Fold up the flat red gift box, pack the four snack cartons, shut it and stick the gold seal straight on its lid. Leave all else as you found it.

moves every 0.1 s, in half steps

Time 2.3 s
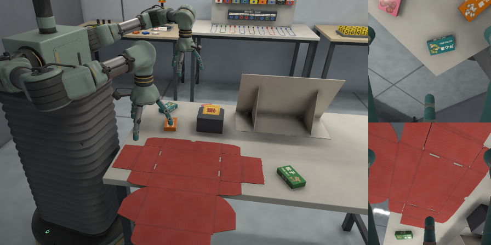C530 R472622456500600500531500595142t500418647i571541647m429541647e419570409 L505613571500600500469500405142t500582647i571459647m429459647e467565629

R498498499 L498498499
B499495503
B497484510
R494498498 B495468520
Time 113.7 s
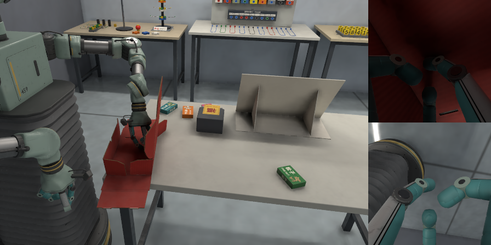C530 R414664405504600507450508414010t500500647i517510609m483509608e365578356 L460669488505592461400507504011t500498645i516491608m483490609e442591576

Lt500532512
hold
hold
Rt500496500i493495503m508496503
Rt500485503
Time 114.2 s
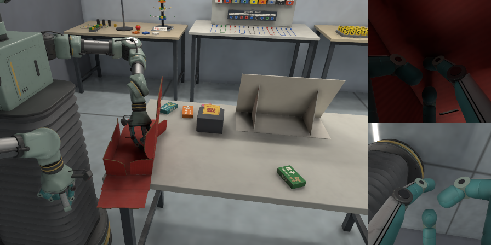C530 R414664405504600506450507414008t500500647i516509609m484509609e365579356 L460669488505592461400507504011t500498645i516491608m483490609e442591576

Ri493495503m508496503
Rt500485502i492496502m508495502
Rt500477505i492496502m508495502
Rt500462505i492496501m508495501
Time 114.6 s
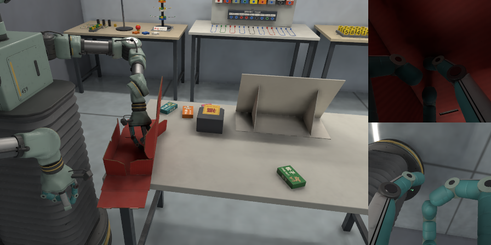C530 R414664405504600506450507414009t500480651i509504615m492504614e365579356 L460669488505592461400507504011t500498645i516491608m483490609e442591576

Rt500463503i491496498m509496499
Rt500465498i490497496m510496496
Rt500466492i489497494m511497494 Lt500532511
Rt500467490i488497493m511497492
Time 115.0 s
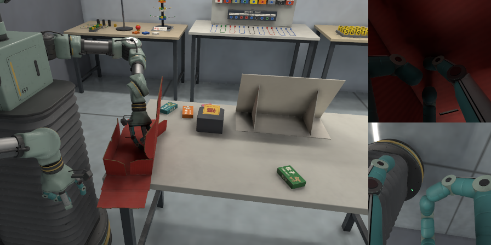C530 R414664405504600506450507414038t500434652i508500620m493500619e365579356 L460669488505592461400507504011t500498645i516491608m483490609e442591576

Rt500470487i488498492
Rt500474485i488498491m512497491
Rt500478484i488498491m512498491
Rt500482486
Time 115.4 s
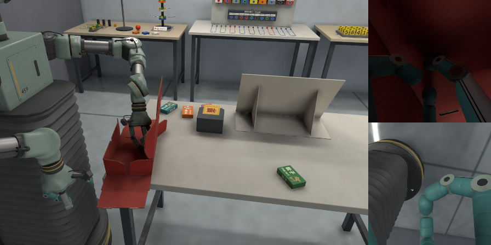C530 R414664405504600506450507414061t500399635i508498620m493498619e365579356 L460669488505592461400507504010t500499645i516491608m483490609e442591576

R497516503503504497500i487499491
R495550507510508491500
R491584511518514488500i487499490
R490602513521516485500
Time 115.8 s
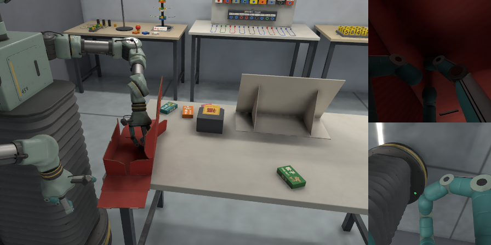C530 R414668406506599509448511415068t500388627i508498620m493498619e363583355 L460669488505592461400507504010t500499645i516491608m483490609e442591576

R492602518524516484500
R498598521525516482500
R507578525521516485500e502546505 Lt500531512
R521550528516516487500e518534510
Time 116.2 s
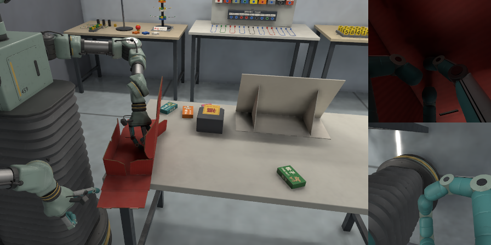C530 R413688409518596523441529424069t500388627i508498620m493498619e361593355 L460669488505592461400507504011t500499644i516491608m483490609e442591576

R532522533510516491500
R538508533508514492500
R535496530507512494500
R529484519t500500499
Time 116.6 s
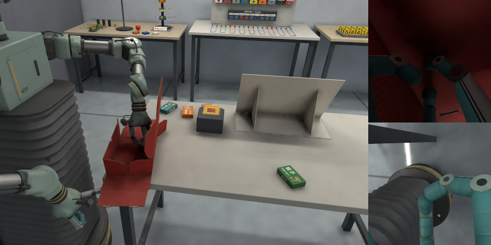C530 R419691415524593526437536431068t500389627i508498620m493498619e365596357 L460669488505592461400507504011t500499645i516491608m483490609e442591576

R520468508503502497500t500501499
R516458498501496498500t500501500
R518450492499486502500
R527446487497472503500t500498499
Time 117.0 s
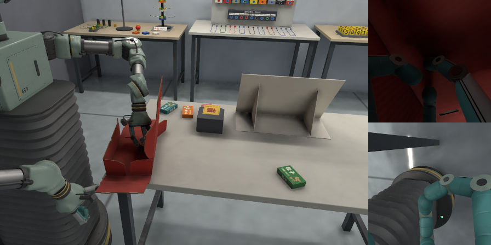C530 R423685415525593527438537431067t500391628i508498620m493498619e365594357 L460669488505592461400507504011t500499645i516491608m483490609e442591576

R538444488494460504500t500497498
R547444491492452503500t500496497
R555446499490450504500t500496497
R559448505489446506500t500496497e576458531
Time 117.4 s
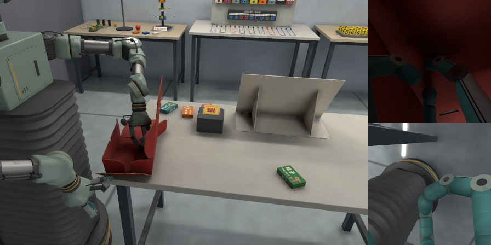C530 R430676413516595528456532416068t500389627i508498620m493498619e372587358 L460669488505592461400507504011t500499645i516491608m483490609e442591576

R557452513489448506500e580458537 Le501518492
R552456522490454504500t500498498
R546462530488462502500t500499498 Lt500531512
R544466536488468502500t500500499
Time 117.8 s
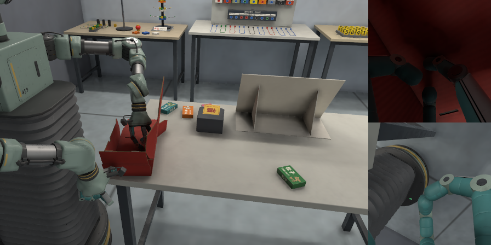C530 R438669416505597525480525405067t500391629i508498620m493498619e384581364 L460669488505592461400507504011t500498645i516491608m483490609e442591576

R536472532490474502500t500500498
R522482524t500497497
Rt500493495
Rt500489493
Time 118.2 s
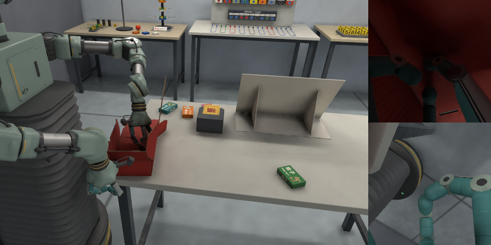C530 R443666419502598521492521403064t500395631i508498620m493498619e391578369 L460669488505592461400507504011t500498645i516491608m483490609e442591576

hold
Rt500491494
R494504493500504500500t500491493
R485512479500510500500
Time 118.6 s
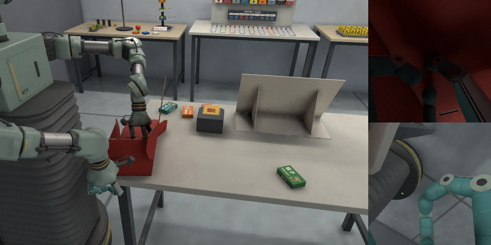C530 R443666419502598521491521403066t500392630i508498620m493498619e391578369 L460669488505592461400507504011t500498645i516491608m483490609e442591576

R476522464500514500500t500494494
R469528455500518500500t500500499
R462526452498516499500t500503501
R455516451496512500500t500504501
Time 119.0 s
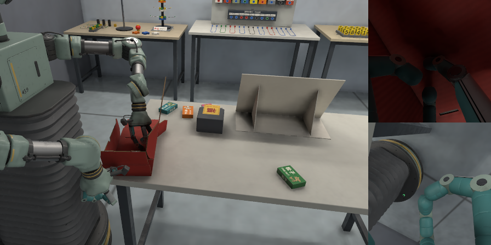C530 R439670412504598521483521404069t500388626i508498620m493498619e385580365 L460669488505592461400507504011t500498645i516491608m483490609e442591576

R446504452491506501500t500504501
R439490455486500503500t500502500
R439478455486494503500t500498499e446490473
R448468454486490503500t500496498e449486477
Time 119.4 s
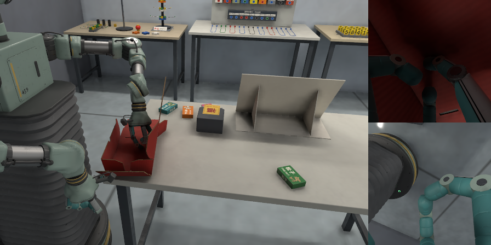C530 R429670404503599514481515403066t500392627i508498620m493498619e376579360 L460669488505592461400507504011t500498645i516491608m483490609e442591576

R462458450490486502500e452482480
R478450448495482502500t500498499e459480485
R492454458497482501500
R498468473
